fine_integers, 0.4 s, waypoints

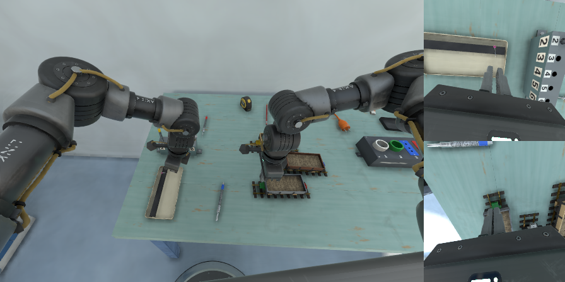R 418 -220 920, 0 0 -100, 99 -12 0, 1. L 517 97 881, 11 26 -96, 95 -31 2, 9. Base. Head -6 50. Camera 127 -8 1484, 64 -7 -76, -11 -99 0
41766,-21957,92047,-23519,-20761,1,140,51691,9736,88149,-24048,-17418,-3617,934,0,0,0,-1093,8700

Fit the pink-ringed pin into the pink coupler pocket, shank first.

41725,-21989,92093,-23512,-20741,37,409,52502,11239,86527,-20400,-19630,-4251,1066,15,1,9,-1084,8698
